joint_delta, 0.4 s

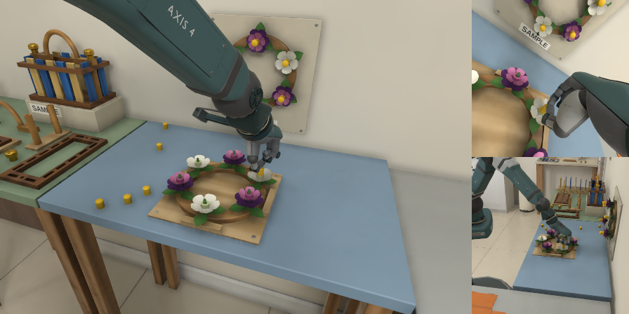R joints 40 25 106 12 0, 520 -360 54, 1 -1 -100, 77 -64 1, 0, tips 17 39 104, 20 51 105, 6 43 74. Torso joints 487. Base. Camera -1 -280 407, 85 -4 -52, -4 -100 2

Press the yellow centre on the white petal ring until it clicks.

R500501501504499500t501500501i500501501m500500495 T499 B500500500
